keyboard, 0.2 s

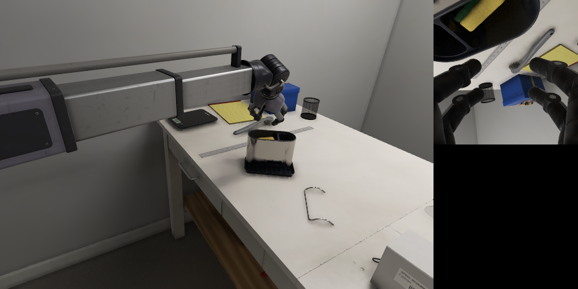R 184 344 857, 15 75 65, -88 -19 43, 50, tips 18 -33 146, 18 33 147, -18 34 147, -18 -34 147. Camera 1394, 1 48 88, 100 -2 0

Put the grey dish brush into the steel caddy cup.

> a2 r2 w17 i3 e12 j7 x10 index 0 -1 0
